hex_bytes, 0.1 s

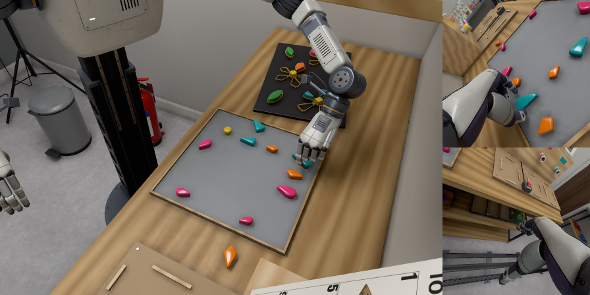R -509 639 476, 0 100 0, 60 0 -80, 96, tips 15 -12 123, 21 106 124, 4 106 125, -13 107 122, -28 104 102. L 226 683 609, 0 100 0, 67 0 74, 24, tips 15 -20 124, 15 -74 125, 6 -43 74, -10 -40 66, -21 -39 59. Base. Camera 724, -1 73 69, 100 2 0

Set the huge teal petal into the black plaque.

8008008008008008000008008008008008008008008008008008008008008008008017FD831800800800D34800800800800800800800800800800800800800800800800800800
